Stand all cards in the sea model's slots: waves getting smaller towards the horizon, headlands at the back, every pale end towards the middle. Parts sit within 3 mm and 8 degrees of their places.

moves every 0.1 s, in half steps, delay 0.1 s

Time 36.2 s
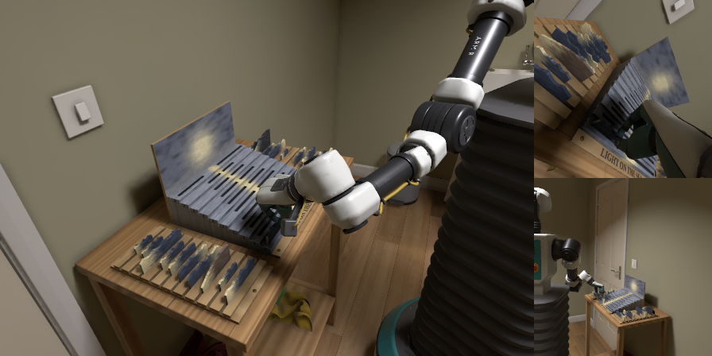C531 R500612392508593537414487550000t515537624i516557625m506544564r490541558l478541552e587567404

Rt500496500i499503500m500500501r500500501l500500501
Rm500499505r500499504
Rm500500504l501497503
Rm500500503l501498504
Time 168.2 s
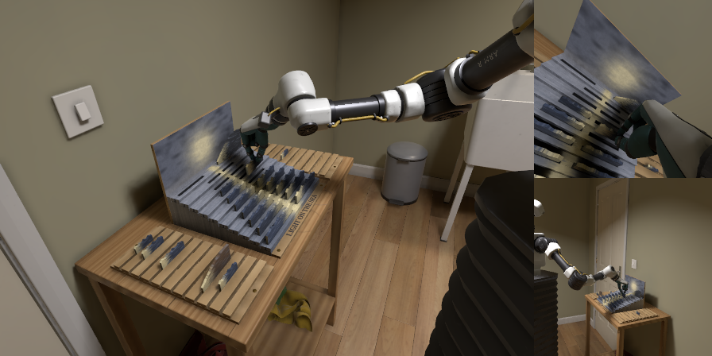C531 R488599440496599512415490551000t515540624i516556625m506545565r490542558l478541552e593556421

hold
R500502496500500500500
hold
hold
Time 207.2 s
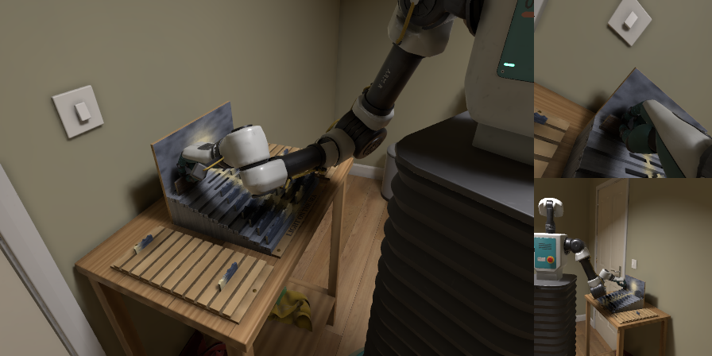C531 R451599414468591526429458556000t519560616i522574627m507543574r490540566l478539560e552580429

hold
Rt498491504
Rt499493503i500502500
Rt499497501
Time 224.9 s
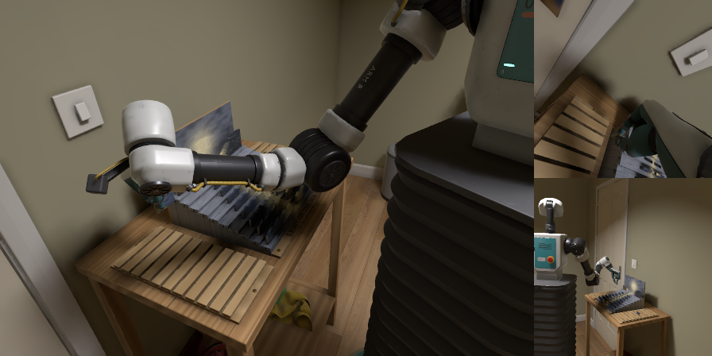C531 R439592384517596521419501558000t514540625i516556625m507544568r490542560l478540555e521573386

B494498500
B484495500
B473491500
B462487500
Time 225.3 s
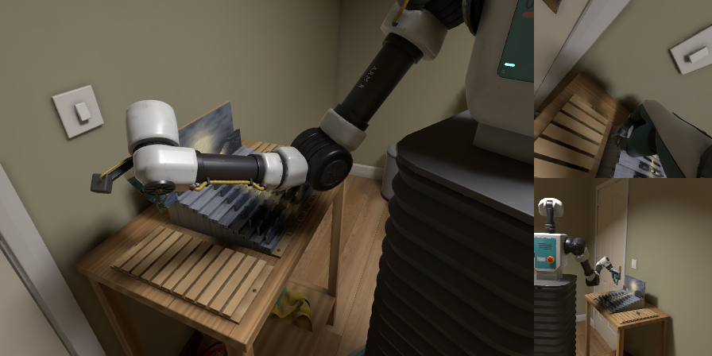C531 R442593388517596521419502558000t514540625i516556625m507544568r490542560l478540555e525573392

B454485500
R504494504 B449483500
B446483500
B446482500
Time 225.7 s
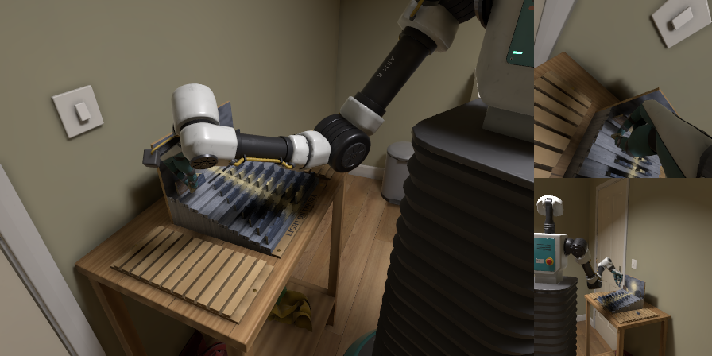C531 R457592406517596521419501558000t514540625i516556625m507544568r490542560l478540555e539573408

B449484500
B456485500
B463488500
B473491500
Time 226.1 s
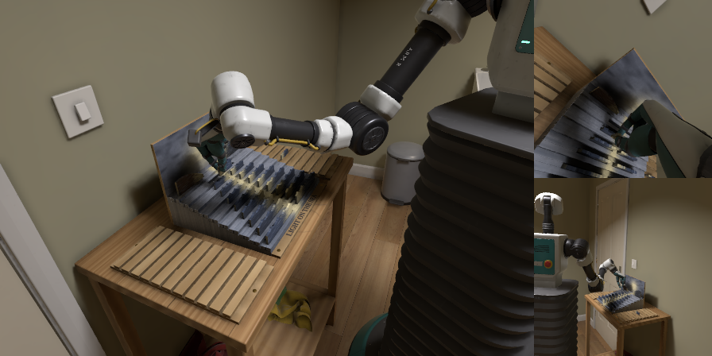C531 R469592422516596521419501558000t514540625i516556625m507544568r490542560l478540555e551573423

B485495500
hold
hold
hold
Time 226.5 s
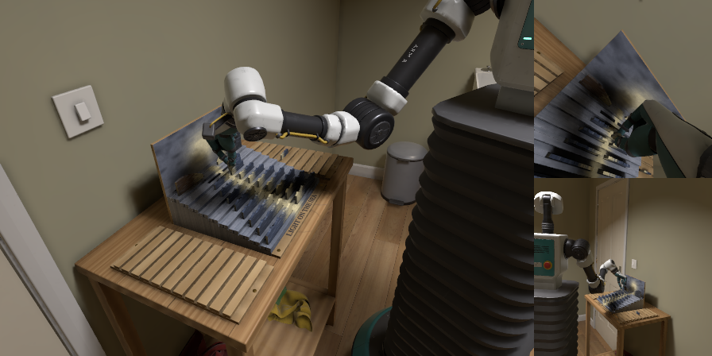C531 R471592424517596521419501558000t514540625i516556625m507544568r490542560l478540555e553573426

hold
hold
hold
hold
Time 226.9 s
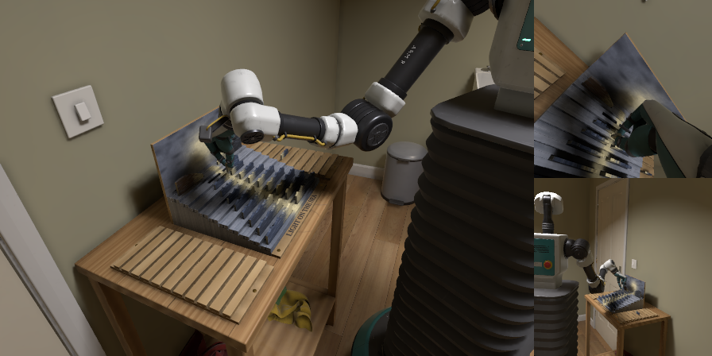C531 R471592425517596521419501558000t514540625i516556625m507544568r490542560l478540555e554573427

Rt500505498
hold
hold
hold
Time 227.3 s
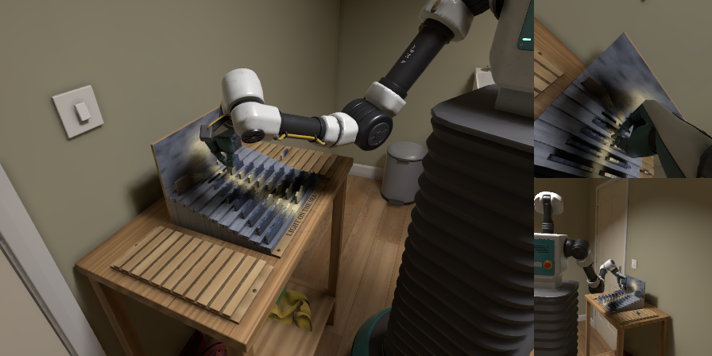C531 R471592424517596521419501558000t514539625i516556625m507544568r490542560l478540555e554573426

R498498520502498504500
R490502545507494507500
R482506572511488511500
R478512580511484513500
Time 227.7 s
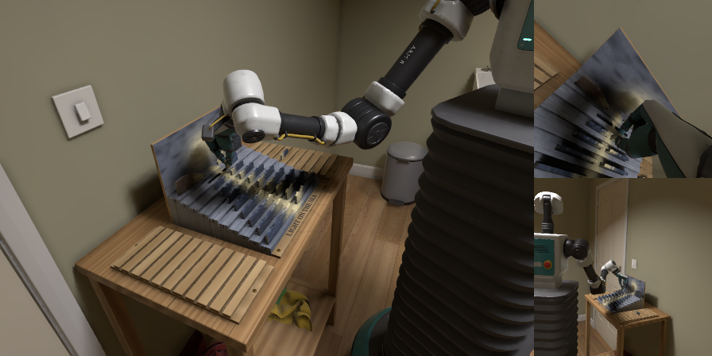C531 R469593432512596525417496555000t514539625i516555625m507544568r490542560l478540555e554574433

R485520559509486511500
R496526524
R502518500
R504506496
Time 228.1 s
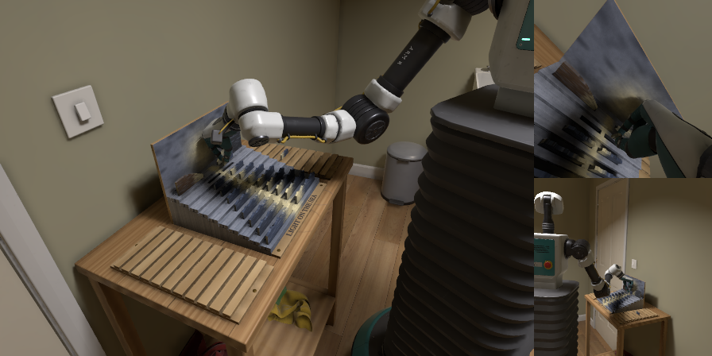C531 R466598440506595530414490549000t514539625i516555625m507544568r490542560l478540555e557576441

hold
hold
hold
hold
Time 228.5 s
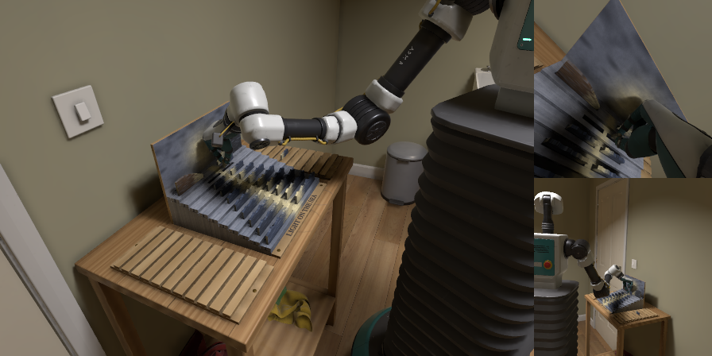C531 R466598440506595530414490549000t514539625i516555625m507544568r490542560l478540555e557576441

R500500496510500499500
R498502494518500497500
R498504494
R500502496506500500500
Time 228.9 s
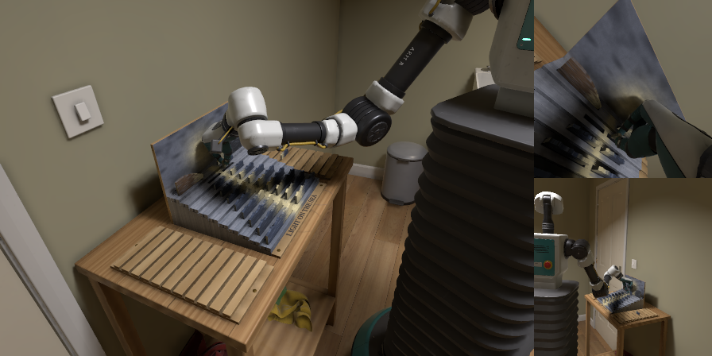C531 R466599439507593537414488549000t514539625i516555625m507544568r490542560l478540555e557576437

R502506500
R504508500
R502506500
R502504498
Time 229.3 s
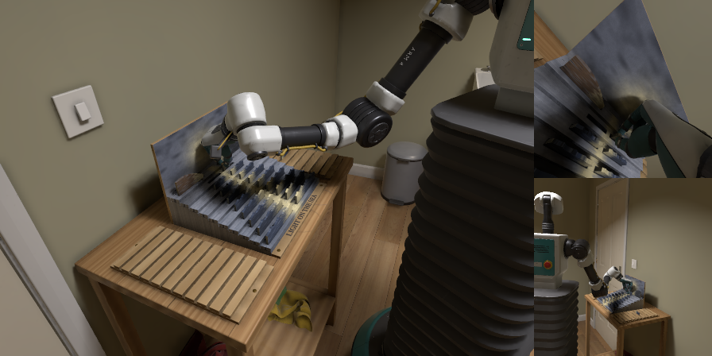C531 R466601439507593537413487549000t514539625i516555625m507544568r490542560l478540555e557576437

R500500496
R500498494498500502500
R502496498491500507500
R504496504481500510500
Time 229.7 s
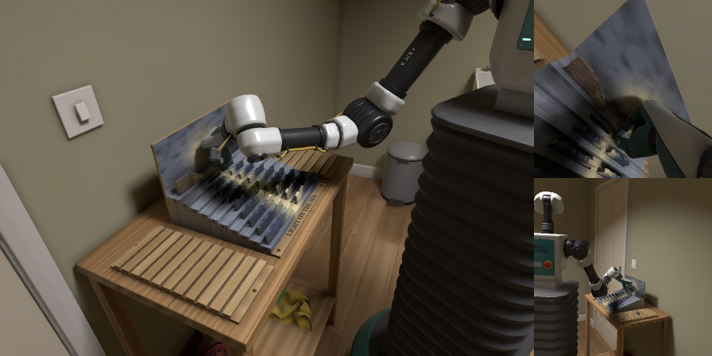C531 R465601439506593535414487549000t514539625i516555625m507544568r490542560l478540555e557576437

R507494509475500512500
R507494509473500512500
R506494505483500509500
hold
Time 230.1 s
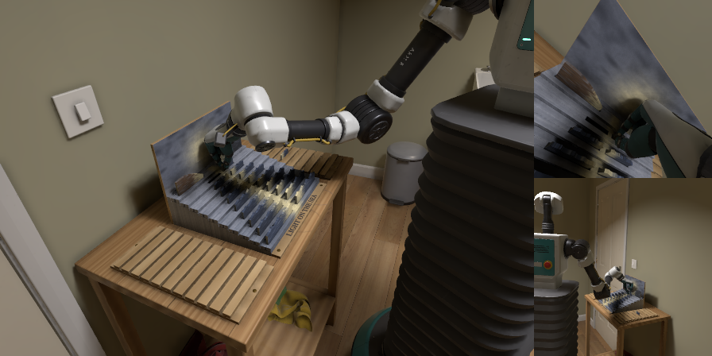C531 R466601440499598520415488551000t514539625i516555625m507544568r490542560l478540555e560577446

hold
hold
hold
Rt501504499i501497499
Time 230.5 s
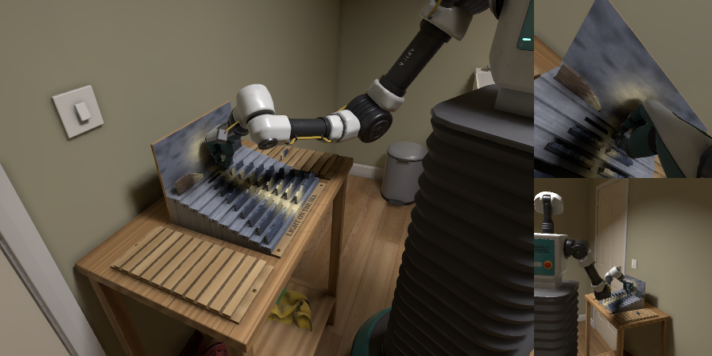C531 R466601440498598520415488551000t514539625i516555625m507544568r490542560l478540555e560577446

Rt500501500i500499500
Rt500499500i500501500
Rt500497500i500503500
Rt500495500i499505500
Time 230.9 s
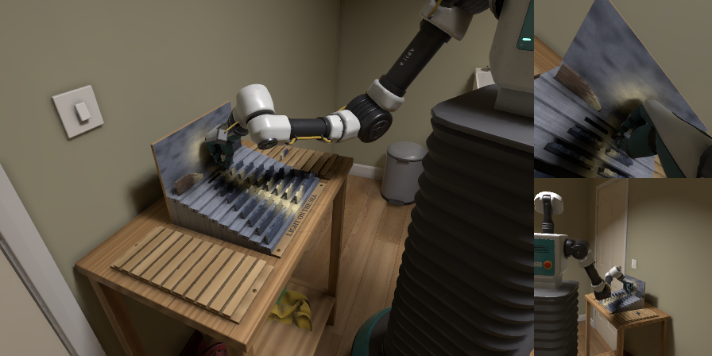C531 R466601440498598520415488551000t514538625i516557626m507544568r490542560l478540555e560577446

Rt500494500i499505500m500500502r500500502l500500502
Rt501496500i499505500m500499504l501499503
Ri499505500m499499505
R502496500r500500502l501499502
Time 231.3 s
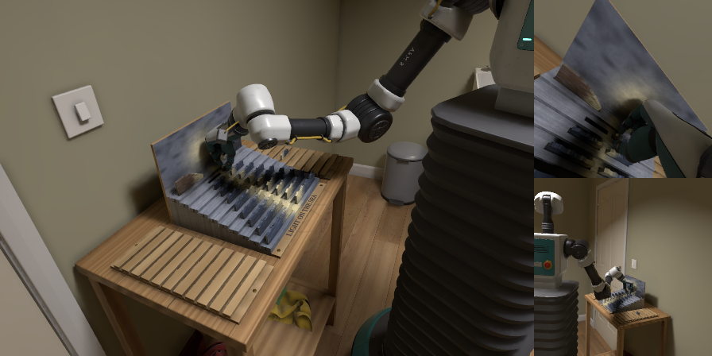C531 R466601440498598520415488551005t515533625i515561625m507543572r490542562l479539557e560577446

R500494498m500500502l500500502
R500490496i500499501m500500501r499500502
R497476492m500500501
R499466488500496498500i500498500r500499501l500500501
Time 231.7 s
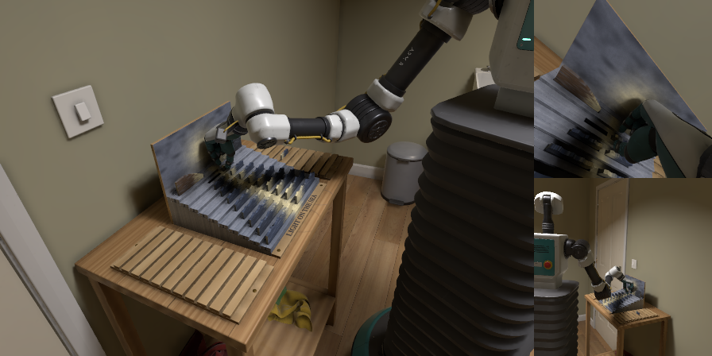C531 R465600439498598520415488551005t515533625i515562626m506543574r490541564l479539559e560577445

R501470492503480490500r500499501
R508484499506460477500
R515492511512446469500r500499501
R521492516513438465500
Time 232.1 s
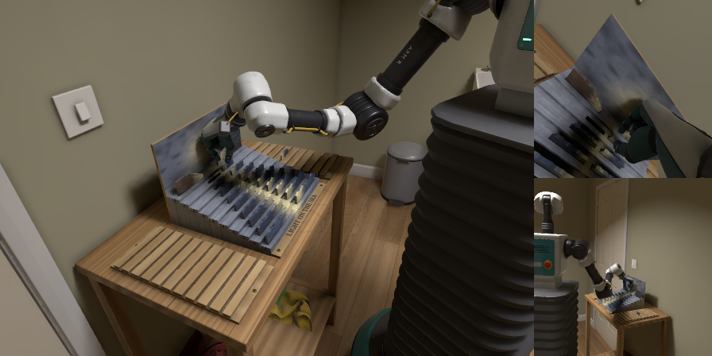C531 R466596439506597524405498530004t515533625i515561625m506543574r490540565l479539560e558575449

R526492520513436465500
R530494522513434463500
R530496524513436465500
R530496526511436463500
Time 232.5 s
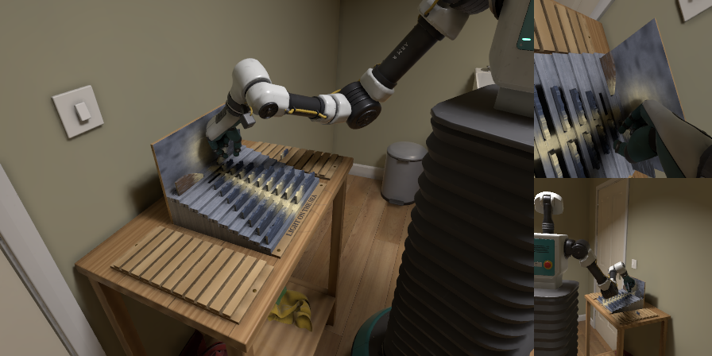C531 R472595444515591538403521488005t515533625i515561625m506543574r490540566l479539560e556571460

R532498527509436463500
R532500529507436461500
R534502529505434461500
R534502529503434462500
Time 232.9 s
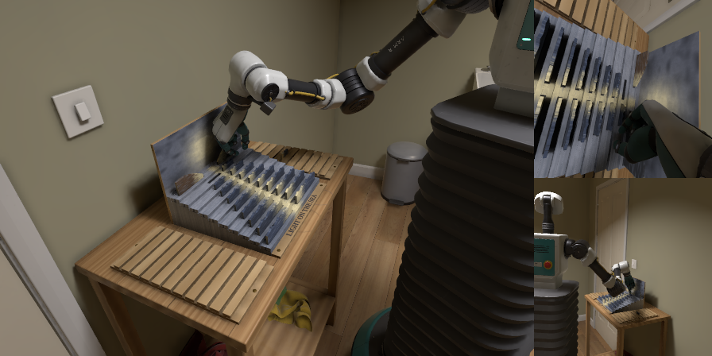C531 R478596451518584551426546451005t515533625i515561625m506543574r490540566l479539560e555564472

R536506529499434462500
R537508531495434462500
R537510535489434461500
R537512539487432461500
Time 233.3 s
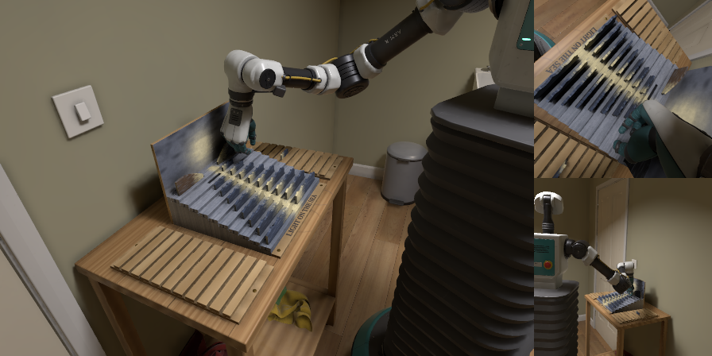C531 R485598457515581557468558425005t515533625i515561625m506543574r490540566l479539560e554556481

R540512543481432463500
R542514543477432466500
R542514545473432468500
R542514545470434472500
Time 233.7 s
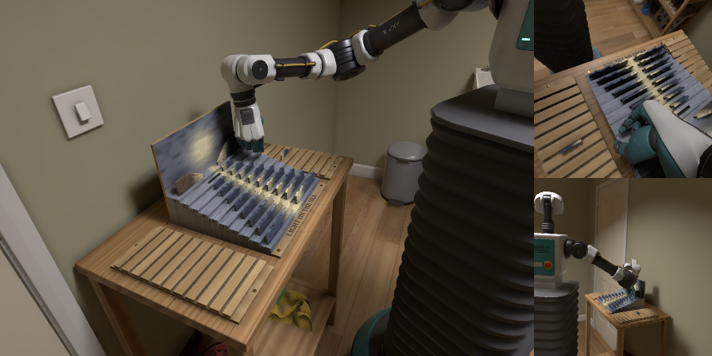C531 R492601466509586551519548415005t515533625i515561625m506543574r490540566l479539560e554548489

R540516549466434475500
R540518551460436479500
R540520549459442483500
R536516545457448489500
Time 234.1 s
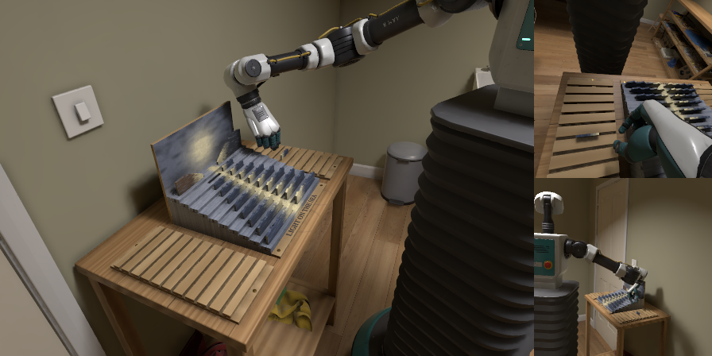C531 R499606475505595531560522423005t515533625i515561625m506543574r490540566l479539560e555540496

R534518543453452492500
R532520544450458496500
R527522540446464502500
R523522532448470508500
